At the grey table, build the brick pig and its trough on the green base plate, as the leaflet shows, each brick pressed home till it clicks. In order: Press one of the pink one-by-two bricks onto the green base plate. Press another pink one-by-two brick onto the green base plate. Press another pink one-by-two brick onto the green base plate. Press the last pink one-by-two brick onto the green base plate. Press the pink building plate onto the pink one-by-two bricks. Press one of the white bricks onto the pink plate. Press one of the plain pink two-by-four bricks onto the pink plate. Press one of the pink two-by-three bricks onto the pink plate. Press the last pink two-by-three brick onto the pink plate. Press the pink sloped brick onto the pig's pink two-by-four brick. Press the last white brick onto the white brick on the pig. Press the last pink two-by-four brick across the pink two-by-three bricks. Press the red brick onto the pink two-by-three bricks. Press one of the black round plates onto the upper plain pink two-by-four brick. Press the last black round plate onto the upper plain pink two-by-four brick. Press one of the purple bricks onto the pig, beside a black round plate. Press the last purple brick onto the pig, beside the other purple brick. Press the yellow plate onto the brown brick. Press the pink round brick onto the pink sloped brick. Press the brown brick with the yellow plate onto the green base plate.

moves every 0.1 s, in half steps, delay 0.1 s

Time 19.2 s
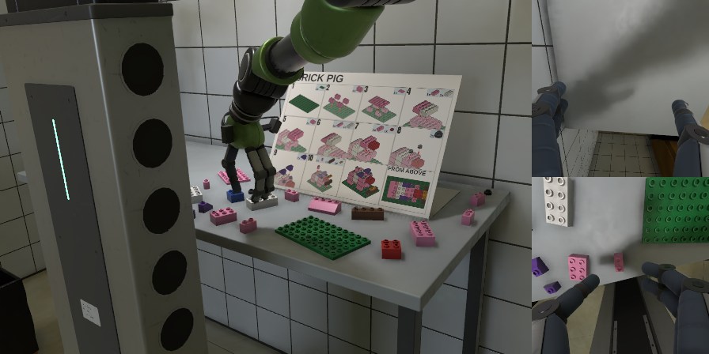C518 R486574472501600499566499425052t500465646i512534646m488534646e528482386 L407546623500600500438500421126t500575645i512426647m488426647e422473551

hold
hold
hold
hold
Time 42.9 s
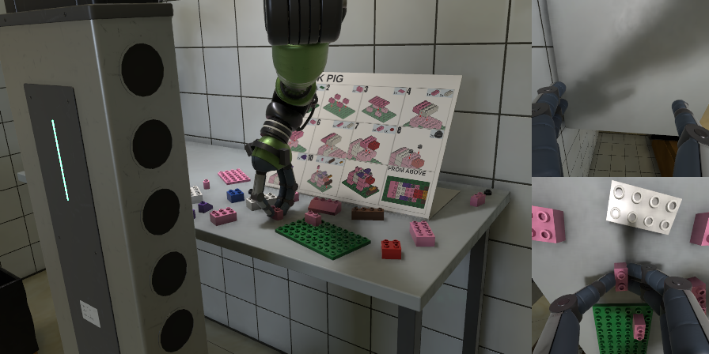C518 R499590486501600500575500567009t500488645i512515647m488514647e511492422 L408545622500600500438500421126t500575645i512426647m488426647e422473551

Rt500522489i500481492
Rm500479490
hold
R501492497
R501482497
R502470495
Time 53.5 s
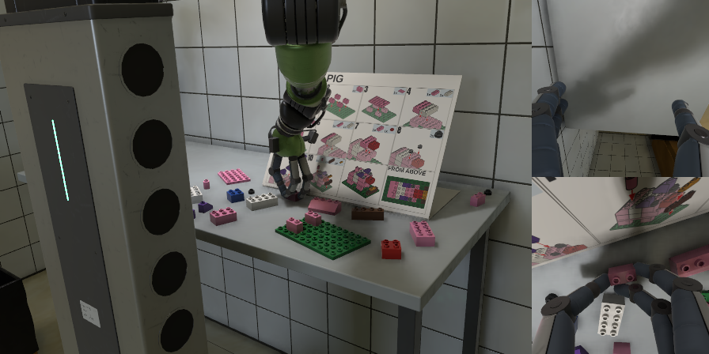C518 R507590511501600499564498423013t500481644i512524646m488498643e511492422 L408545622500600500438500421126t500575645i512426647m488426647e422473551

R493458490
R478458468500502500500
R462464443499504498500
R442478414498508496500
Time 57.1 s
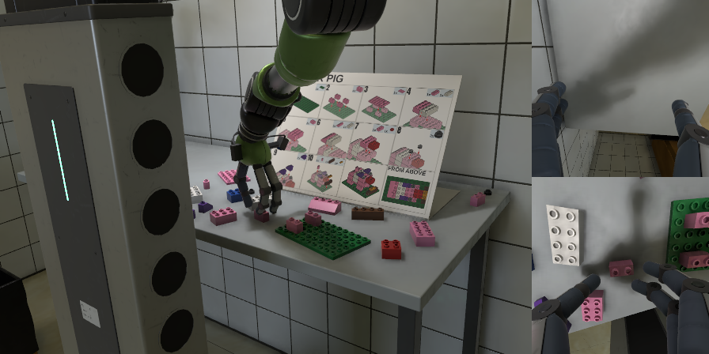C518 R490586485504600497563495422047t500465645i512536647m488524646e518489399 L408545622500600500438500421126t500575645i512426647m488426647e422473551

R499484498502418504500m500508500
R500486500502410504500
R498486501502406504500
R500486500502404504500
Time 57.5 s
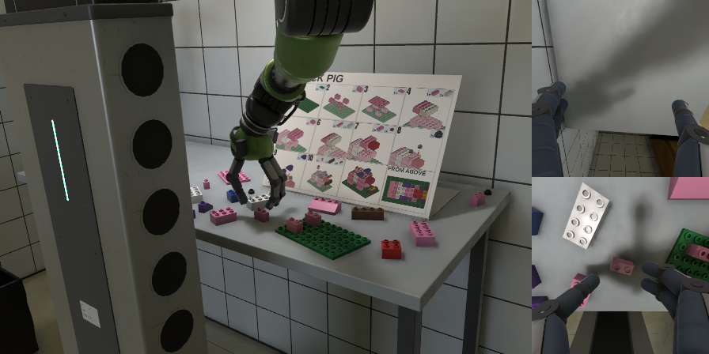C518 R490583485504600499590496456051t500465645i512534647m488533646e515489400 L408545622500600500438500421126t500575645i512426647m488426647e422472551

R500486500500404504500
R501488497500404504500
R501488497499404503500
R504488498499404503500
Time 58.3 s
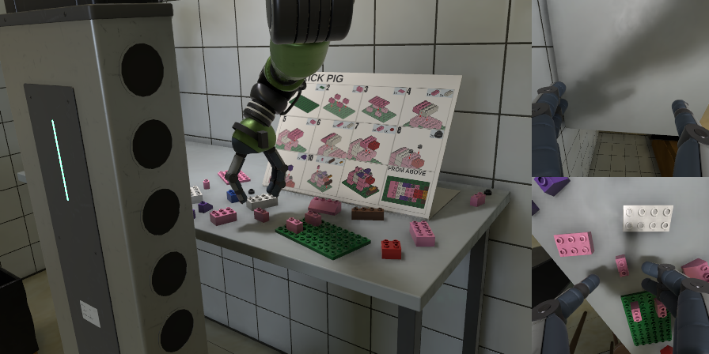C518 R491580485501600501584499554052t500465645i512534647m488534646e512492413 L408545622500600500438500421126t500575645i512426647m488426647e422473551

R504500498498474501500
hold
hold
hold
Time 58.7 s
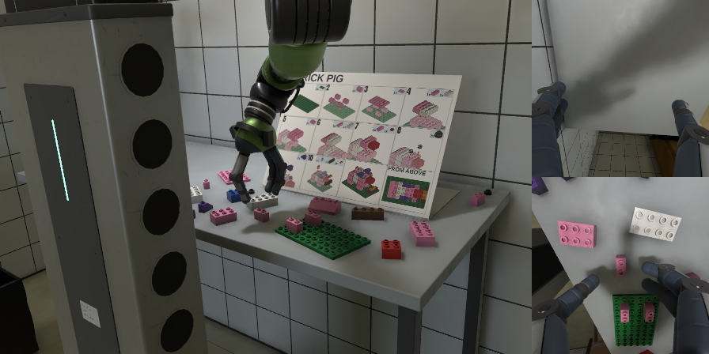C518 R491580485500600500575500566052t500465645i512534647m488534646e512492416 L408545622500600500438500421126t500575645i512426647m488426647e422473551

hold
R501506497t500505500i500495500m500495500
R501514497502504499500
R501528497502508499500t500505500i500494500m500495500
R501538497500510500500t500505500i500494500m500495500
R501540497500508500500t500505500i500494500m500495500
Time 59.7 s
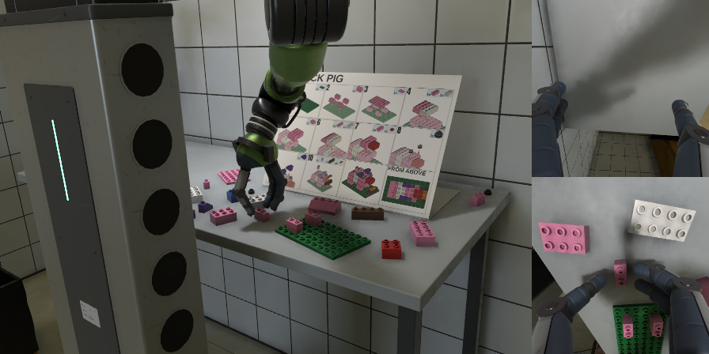C518 R491588485500600500578499562031t500475645i512523647m488524646e512492419 L408545622500600500438500421126t500575645i512426647m488426647e422473551

Rt500505500i500494500m500495500
R501502497t500505500i500494500m500495500
Rt500505500i500494500m500495500
Rt500505500i500494500m500495500
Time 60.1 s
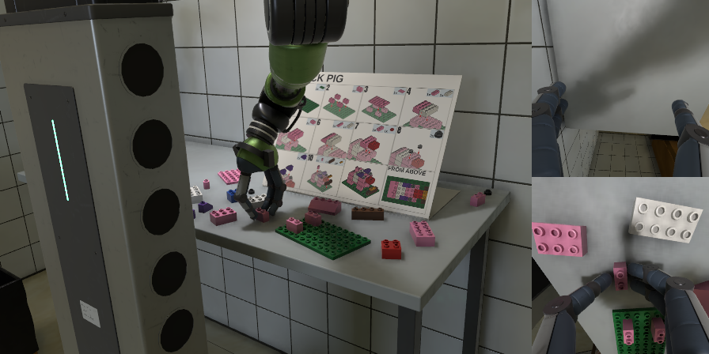C518 R491590485501600500578499562019t500481645i512516647m488518647e512492420 L408545622500600500438500421126t500575645i512426647m488426647e422473551

Rt500505500i500494499m500495500
Rt500499500i500499499m500495500
Rt500509497i500492497m500494498
Rt500518491i500485493m500488494
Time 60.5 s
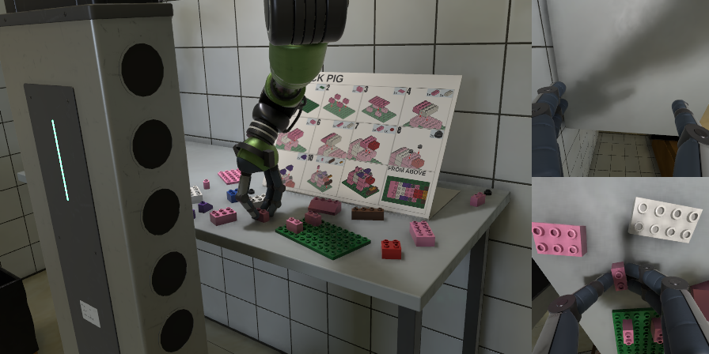C518 R491590485501600500578499562013t500484646i512513647m488515647e512492420 L408545622500600500438500421126t500575645i512426647m488426647e422473551

Rt500525487i500480491m500483492
Rm500483492
Ri500480491
Rt500522489m500482492
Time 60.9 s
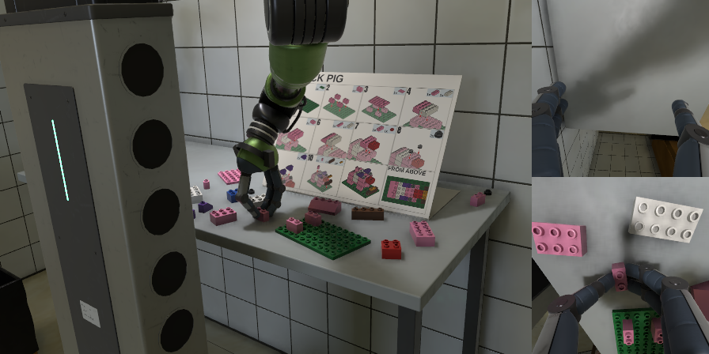C518 R491590485501600500578499562009t500486644i512512647m488514646e512492420 L408545622500600500438500421126t500575645i512426647m488426647e422473551

hold
R499494498
R499484498
R503468496
R506454495
R523446483502502499500
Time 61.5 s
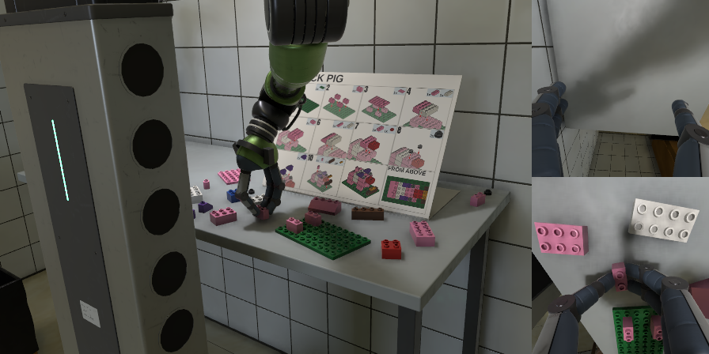C518 R491588485500600500578499562009t500487644i512512647m488514646e512492419 L408545622500600500438500421126t500575645i512426647m488426647e422473551

R549444464502504499500
R582454439504506498500
R607470421503508496500
R620488413505508496500
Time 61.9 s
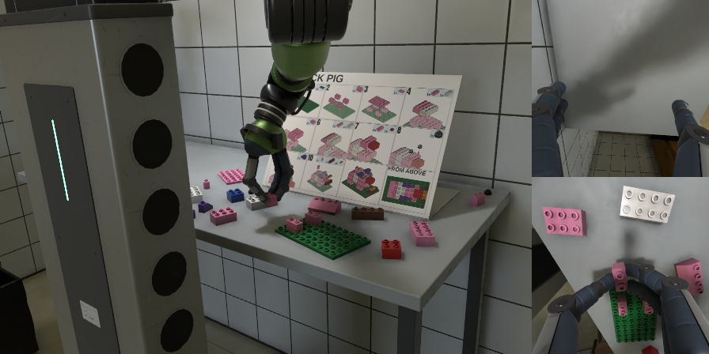C518 R498579481501600501579499561009t500487644i512512647m488514646e511491410 L408545622500600500438500421126t500575645i512426647m488426647e422473551

R621504410504508494500
R608516419502508495500
R588524432
R565528450501504497500
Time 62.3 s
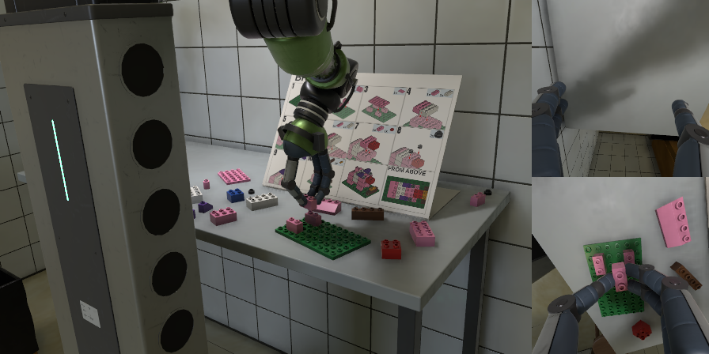C518 R517579468502600504582496557009t500487644i512512647m488514646e502489401 L408545622500600500438500421126t500575645i512426647m488426647e422473551

R545530464501502497500
R530532475
R519530484
R511524490
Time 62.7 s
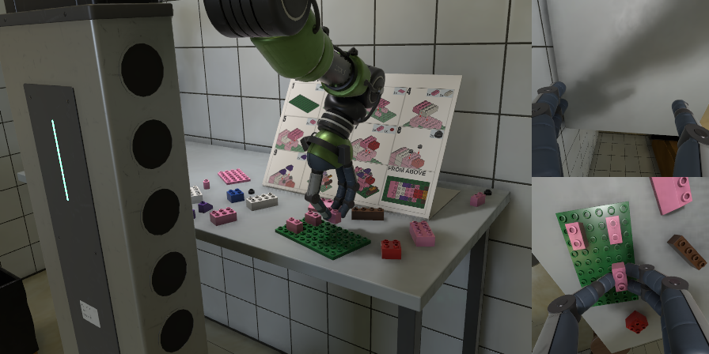C518 R526583461503600504583495556009t500487644i512512647m488514646e497489403 L408545622500600500438500421126t500575645i512426647m488426647e422472552

hold
R501508497
hold
hold
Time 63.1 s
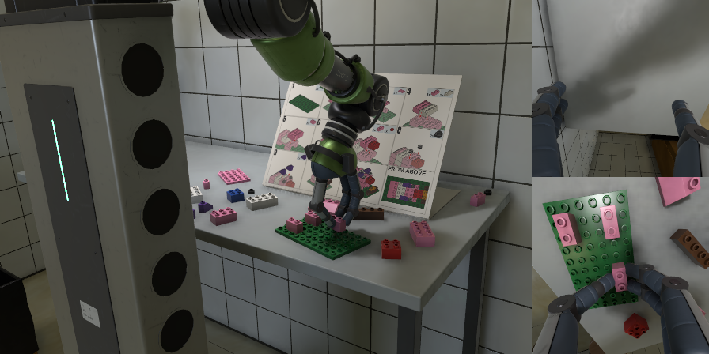C518 R527586460504600504583495556009t500487644i512512647m488514646e497489404 L408545622500600500438500421126t500575645i512426647m488426647e422473551

hold
R499500498502500499500
R499500498503500496500
hold
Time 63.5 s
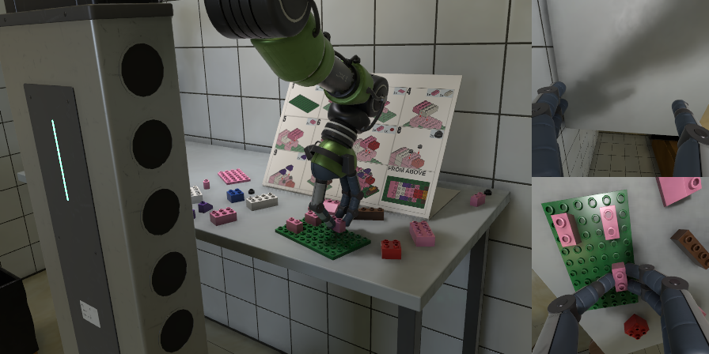C518 R527587460504600504583494556009t500487644i512512647m488514646e498489404 L408545622500600500438500421126t500575645i512426647m488426647e422473551

R498502496
R500504496t500521490
R501506497
R501508497
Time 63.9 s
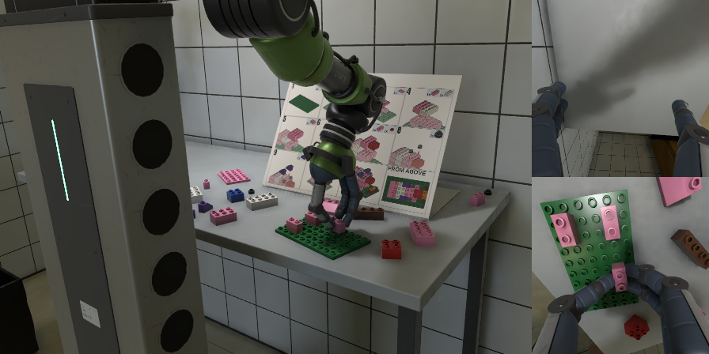C518 R527587460505600505583493556009t500486644i512512647m488514646e497489403 L408545622500600500438500421126t500575645i512426647m488426647e422473551

R499508498
R499512498
R499516498
R501520497
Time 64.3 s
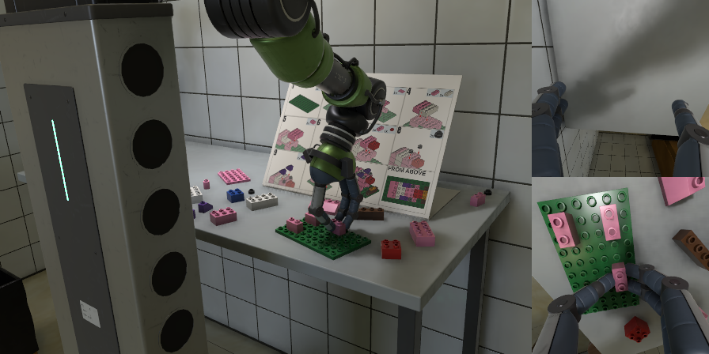C518 R527588460505600505583493556009t500487644i512512647m488514646e498489404 L408545622500600500438500421126t500575645i512426647m488426647e422472551

R501518497
R501518497
Rt500522489
hold
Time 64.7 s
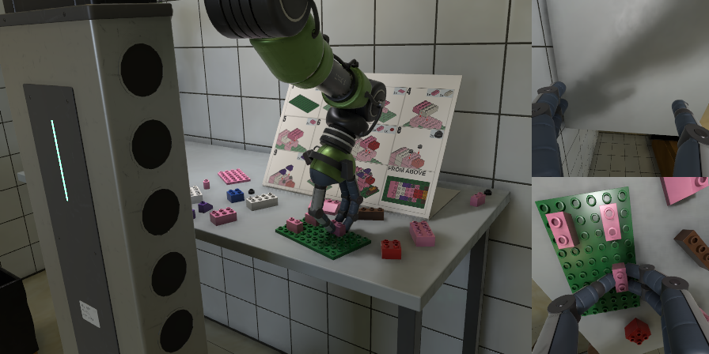C518 R527589460505600505583493556009t500487644i512512647m488514646e498489404 L407545622500600500438500421126t500575645i512426647m488426647e422472552

R501516497
R501508497
R501502497
R501500497
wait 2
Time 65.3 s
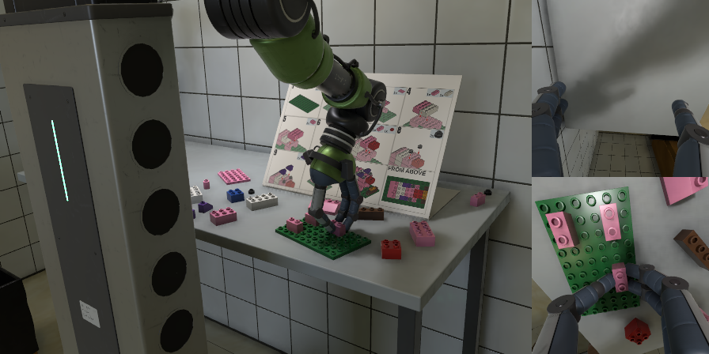C518 R527589460505600505583493556009t500487644i512512647m488514646e498489404 L408545622500600500438500421126t500575645i512426647m488426647e422473552

hold
R499500498t500517493i500485494m500487495
R499498498t500506498i500495498m500495499
R499496498t500499500i500501500m500501500
R501492497t500498500i500502500m500502500
R501484497t500497500i500503500m500503500
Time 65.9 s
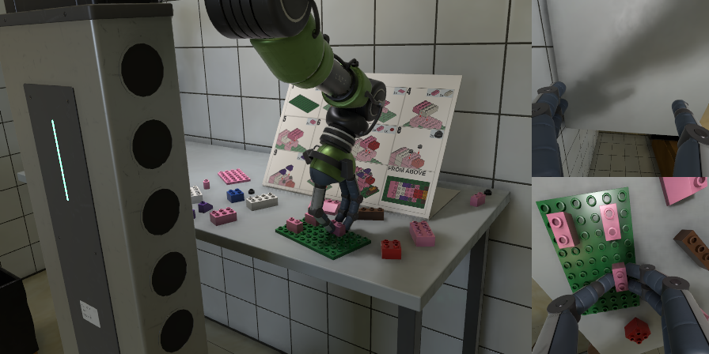C518 R527588460505600505583493556012t500486644i512514647m488515647e498489404 L408545622500600500438500421126t500575645i512426647m488426647e422473551

R503472496500502500500t500496500i500504500m500504500
R509460496500508500500t500487501i500514500m500512500
R523452492500518500500t500479501i500521500m500519500
R551454482497540499500t500478500i500522499m500521500
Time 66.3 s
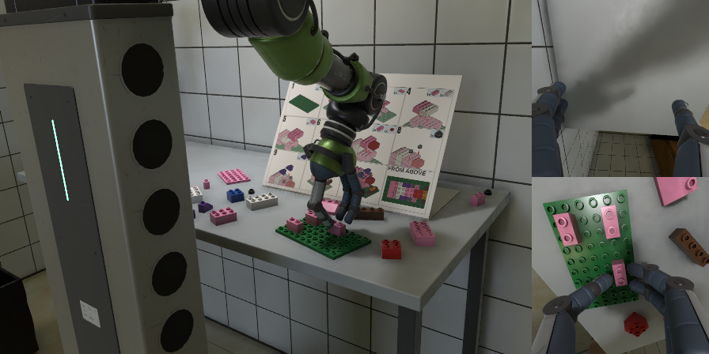C518 R527585460505600505583493555023t500480645i512519647m488520647e496489403 L408545622500600500438500421126t500575645i512426647m488426647e422473551

R582462472496564500500t500485500
R603474465494582501500
R611484463494592501500
R609494464492596502500
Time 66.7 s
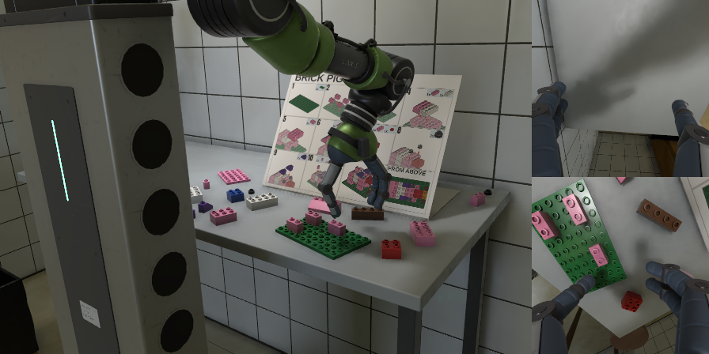C518 R538578457506600502596494529064t500459645i512540646m488540647e492489408 L408545622500600500438500421126t500575645i512426647m488426647e422472551

R606498466492598502500i500501500m500501500
R602502472492598502500
R600502477493598503500
R599504489493598503500
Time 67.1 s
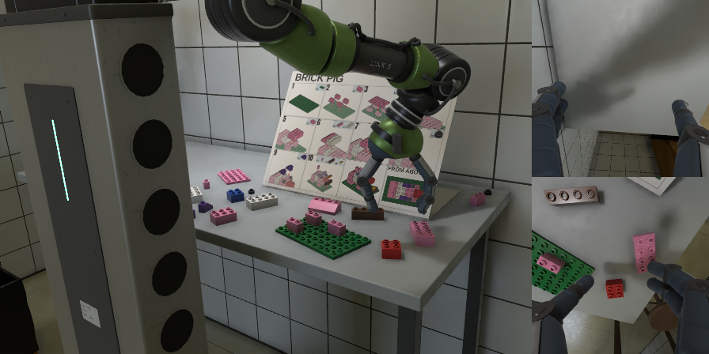C518 R555578452504600495597495476066t500458645i512541646m488541647e496491418 L408545622500600500438500421126t500575645i512426647m488426647e422473551

R598504498494598505500
R595504510495598504500
R592502521496598506500
R586502533498598505500
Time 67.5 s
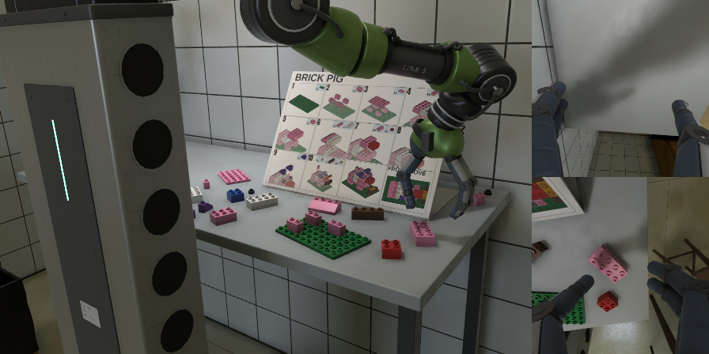C518 R570578452497599491571495429066t500458645i512541646m488541647e506492424 L408545622500600500438500421126t500575645i512426647m488426647e422473551

R584502542499598507500
R578502554501598506500
R575502562503598505500
R568502570503598505500
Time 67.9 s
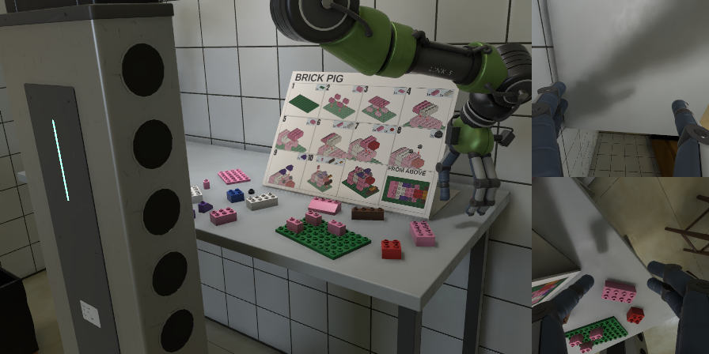C518 R584579458488599493524496403066t500458645i512541646m488541647e516492426 L408545622500600500438500421126t500575645i512426647m488426647e422473551

R564502576504598505500
R561502584504598505500
R560502591506598504500
R562502595506594504500
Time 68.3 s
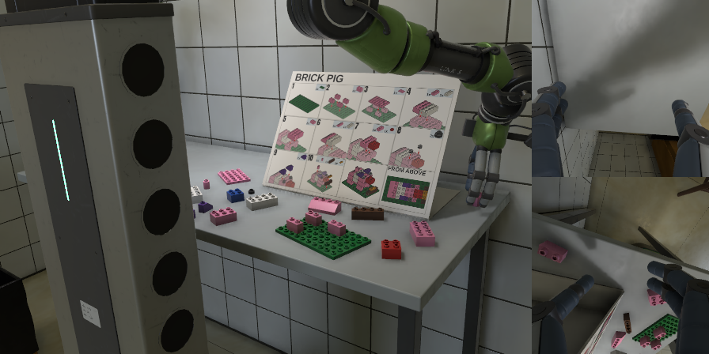C518 R595579471483599502470496405066t500458645i512541646m488541647e522492428 L408545622500600500438500421126t500575645i512426647m488426647e422473551

R559502592508586503500
R549502576507566501500
R535500556504546500500
R522500532504526498500
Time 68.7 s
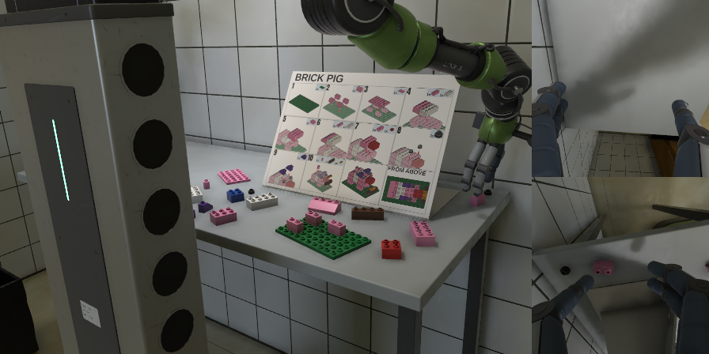C518 R604580485484598512429497429066t500458645i512541646m488541647e528491433 L408545622500600500438500421126t500575645i512426647m488426647e422473551

hold
hold
hold
hold
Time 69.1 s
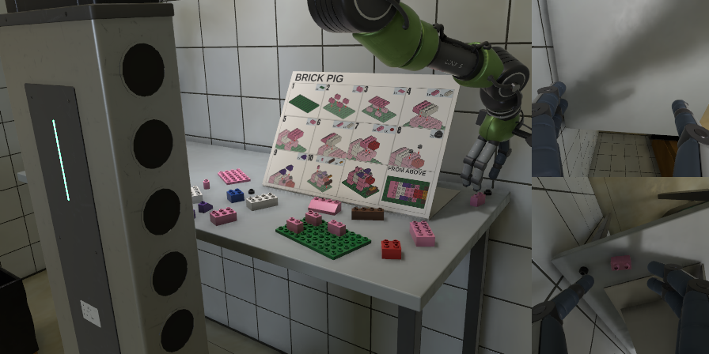C518 R607580490486598515422499438066t500458645i512541646m488541647e530490434 L408545622500600500438500421126t500575645i512426647m488426647e422473551

hold
R499506498t500505500i500495500m500495500
R498514496
R498528496t500505500i500495500m500495500
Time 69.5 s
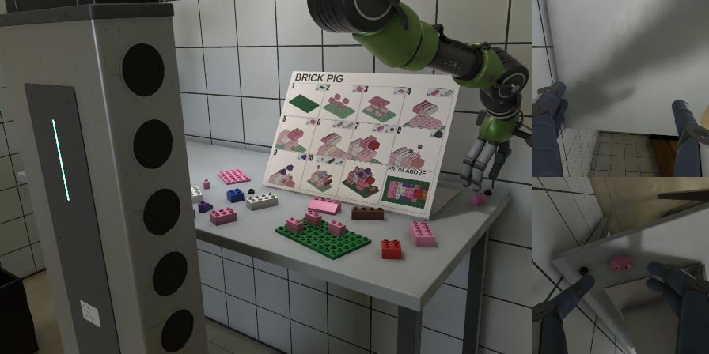C518 R607581490486598515422499438062t500460645i512540646m488539647e530490434 L408545622500600500438500421126t500575645i512426647m488426647e422473551

R500538496t500505500i500495500m500495500
R500542496t500505500i500495500m500495500
R500538496t500505500i500495500m500495500
R498530496t500505500i500495500m500495500
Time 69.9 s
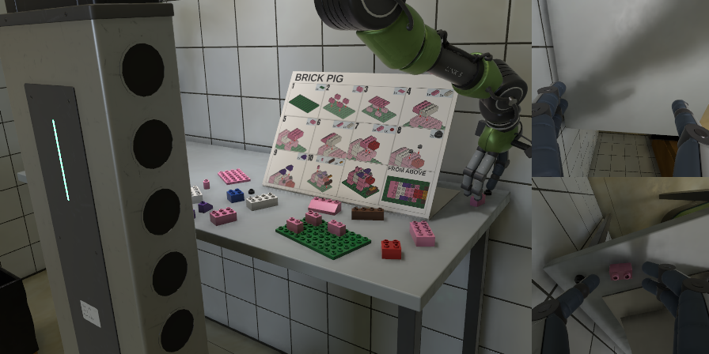C518 R607586490486598515422499438051t500466646i512534646m488534647e533489436 L408545622500600500438500421126t500575645i512426647m488426647e422473551

R498524496t500505500i500495500m500495500
R501514497t500505500i500495500m500495500
Rt500505500i500495500m500495500
R499502498t500505500i500495500m500495500
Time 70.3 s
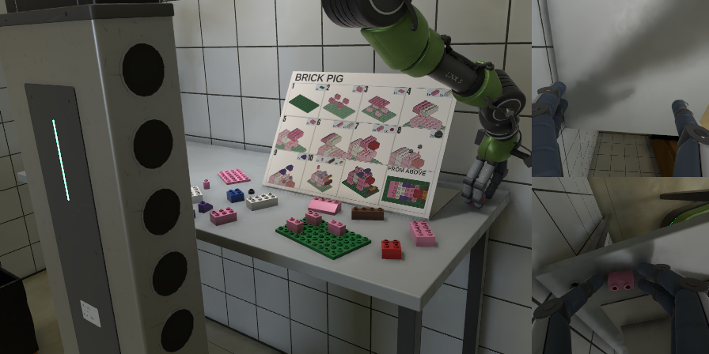C518 R607590489486598515422499438039t500472646i512528646m488528647e535489437 L408545622500600500438500421126t500575645i512426647m488426647e422473551

Rt500505500i500495500m500495500
Rt500505500i500495500m500495500
Rt500505500i500495500m500495500
Rt500501500i500495500m500499500
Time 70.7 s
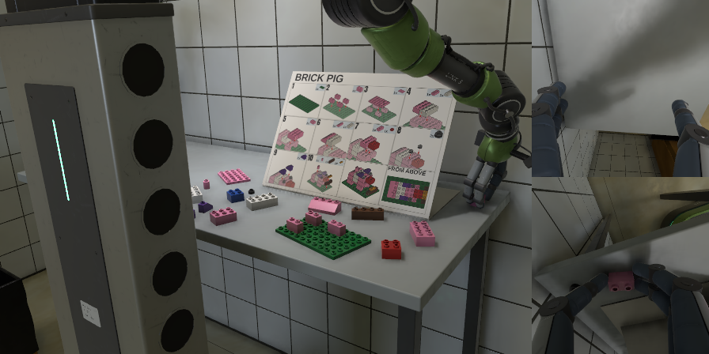C518 R607590489487598515422499438029t500477646i512523646m488523647e535489437 L408545622500600500438500421126t500575645i512426647m488426647e422473551

Ri500495500
Ri500495500
Ri500495500
Ri500495500
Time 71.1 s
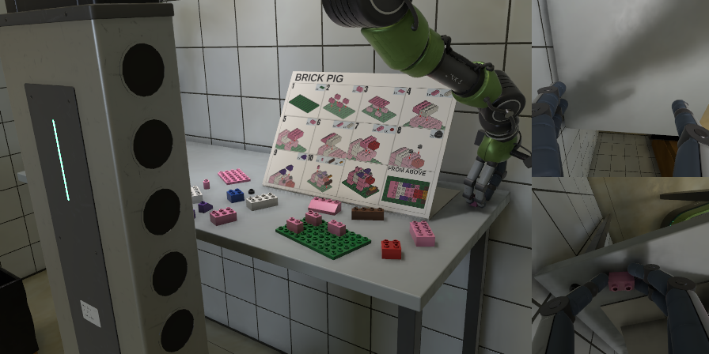C518 R607590489487598515422499438026t500477646i512517646m488523647e535489437 L408545622500600500438500421126t500575645i512426647m488426647e422473551

Ri500495500
Ri500495500
Ri500495500
Ri500495500
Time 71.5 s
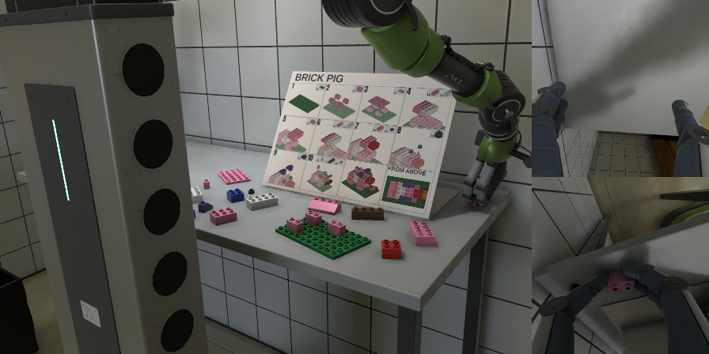C518 R607590489486598515422499438023t500477646i512511647m488523647e535489437 L408545622500600500438500421126t500575645i512426647m488426647e422473551

Ri500495500
Ri500495500
Rt500505499i500498499m500495499
Rt500510497i500496497m500492498
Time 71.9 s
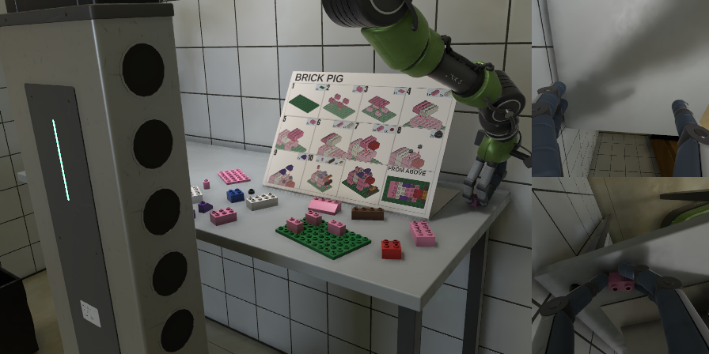C518 R607590489486598515422499438020t500477646i512506647m488523647e535489437 L408545622500600500438500421126t500575645i512426647m488426647e422473551

Rt500514495i500493496m500488497
Rm500488496
Rm500486496
R499498498m500485495
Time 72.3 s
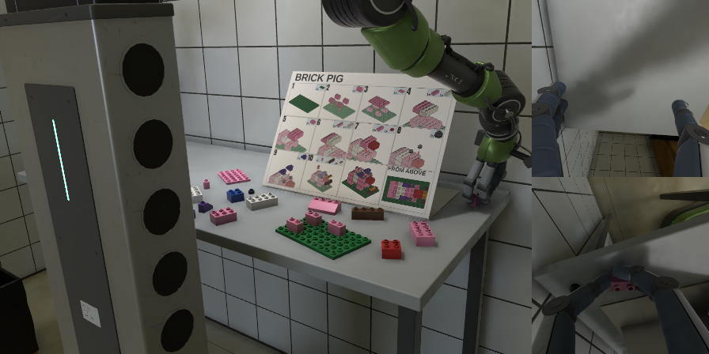C518 R607590489486598515422499438013t500482644i512500643m488524647e535489437 L408545622500600500438500421126t500575645i512426647m488426647e422473551

R499492498t500509497
R499482498
R499468498501498502500
R498452496500496500500
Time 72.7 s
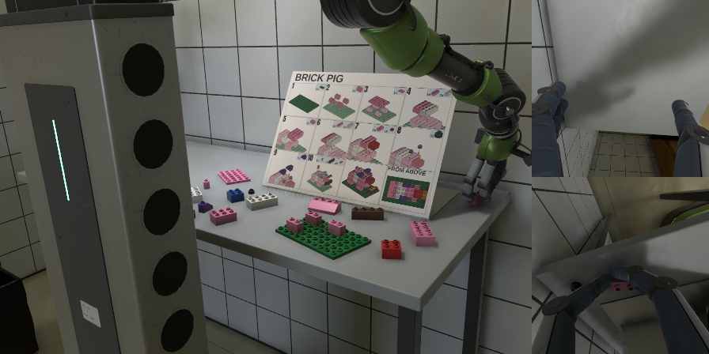C518 R606589489486598515422499438012t500482644i512499643m488524647e535489437 L408545622500600500438500421126t500575645i512426647m488426647e422473551

R495430494500488500500
R485412487500478500500
R467396471499466503500
R442392452499454503500
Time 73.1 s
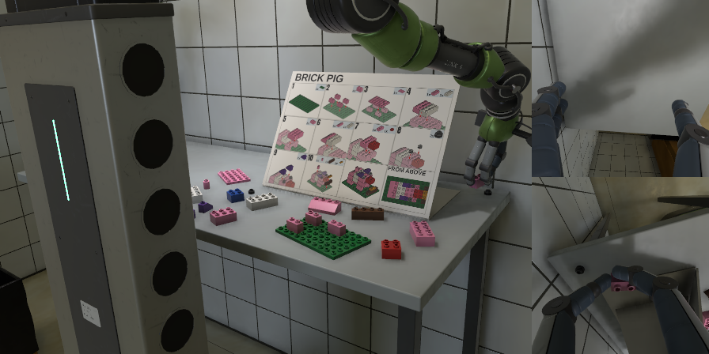C518 R605578488485598514427499432012t500482644i512499643m488524647e529490434 L408545622500600500438500421126t500575645i512426647m488426647e422473551

R414408430498444501500
R394432415500438500500
R377460408501432502500
R369480409499430503500
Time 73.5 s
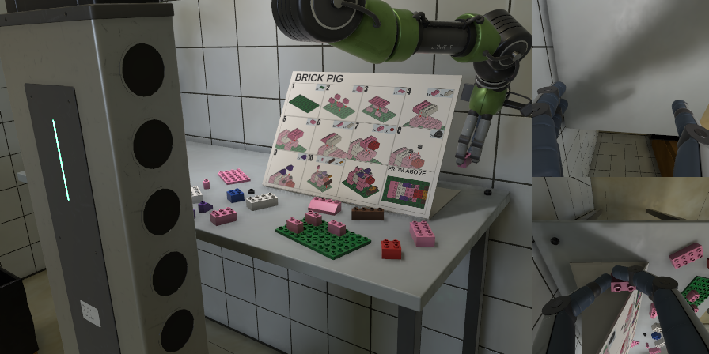C518 R592564478482598508450498414012t500482644i512499643m488524647e517492427 L408545622500600500438500421126t500575645i512426647m488426647e422473551

R359492425499426503500
R351498446499424503500
R345500480499422503500
R341502510499422503500
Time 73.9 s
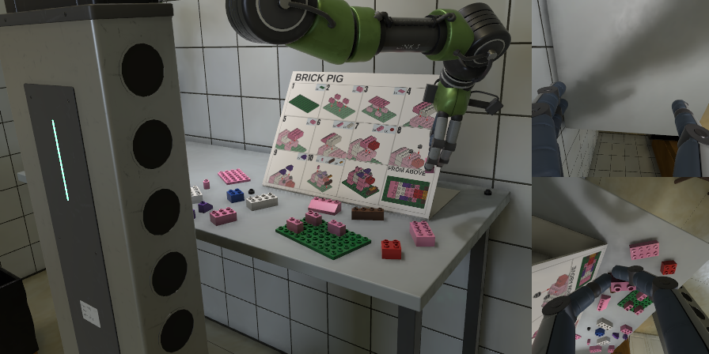C518 R570562466480598500488497401012t500482644i512499643m488524647e501492421 L408545622500600500438500421126t500575645i512426647m488426647e422473551

R348502543500422500500t500508498m500484495
R353504564500422500500
R360510579501424502500
R359518582501426502500
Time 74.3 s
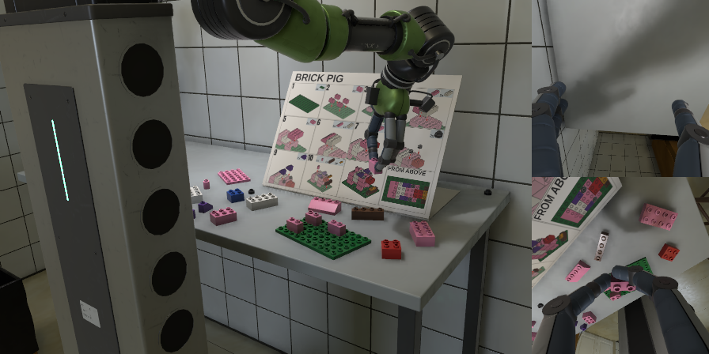C518 R546563472483598490531496405013t500481645i512499643m488524647e492490413 L407545622500600500438500421126t500575645i512426647m488426647e422473551

R359532575501428502500
R356546565501430502500
R356562552501434502500
R360574537501440502500
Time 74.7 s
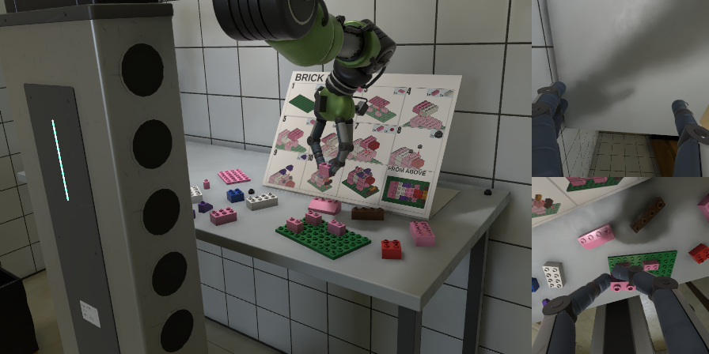C518 R523568484488598483565495424013t500481645i512499643m488524647e500490407 L408545622500600500438500421126t500575645i512426647m488426647e422472551

R374578524501448502500
R391574513501458502500
R418558505501470502500
R445542501501480502500
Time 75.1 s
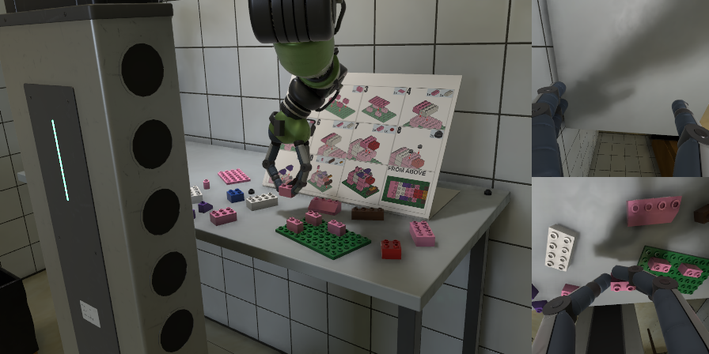C518 R504579488493598480584495446013t500481645i512499643m488524647e508491410 L408545622500600500438500421126t500575645i512426647m488426647e422473551

R469524499
hold
hold
hold
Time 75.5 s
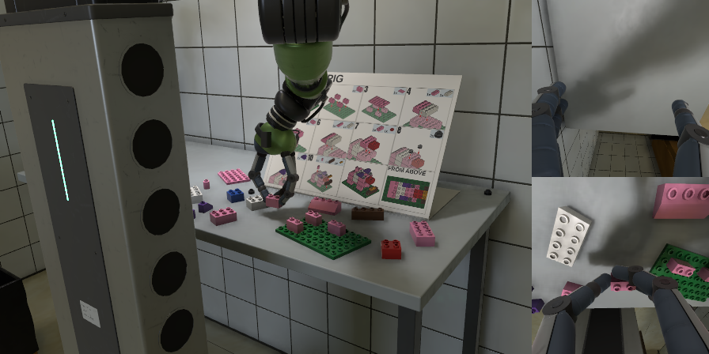C518 R499584488494598480588495452013t500481645i512499643m488524647e510492412 L408545622500600500438500421126t500575645i512426647m488426647e422473551

hold
R500512500
R500522500
R501532497
R501534497
